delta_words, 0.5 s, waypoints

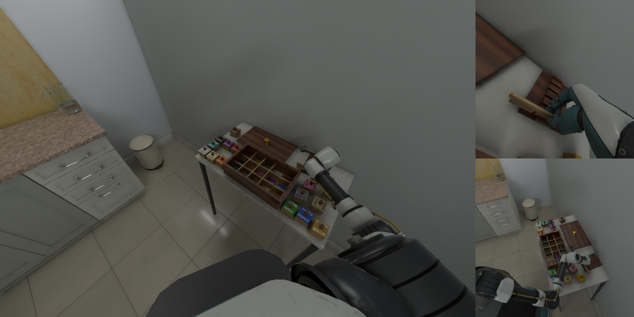R 407 653 514, 1 100 0, 63 -1 77, 0, tips 16 39 124, 29 52 125, 9 54 124, -10 40 62, -19 36 58. Base. Camera 699, 0 74 68, 100 0 0

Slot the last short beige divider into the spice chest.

R left 19 up 61 away 6 ccw 6t504534482i491484492m496486492r500500499l501500500 B500500500
